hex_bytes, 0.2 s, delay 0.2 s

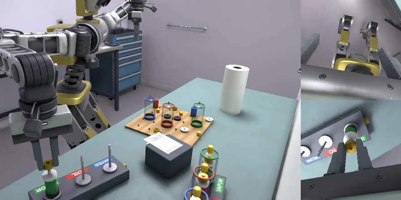R -210 344 435, 0 100 0, -87 0 -49, 20. L -61 188 1259, 0 100 0, 0 0 -100, 110. Base. Camera 476, 2 39 92, 100 -5 0

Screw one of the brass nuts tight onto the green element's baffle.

7FE80283B800800800E52800800800800800800000800800800
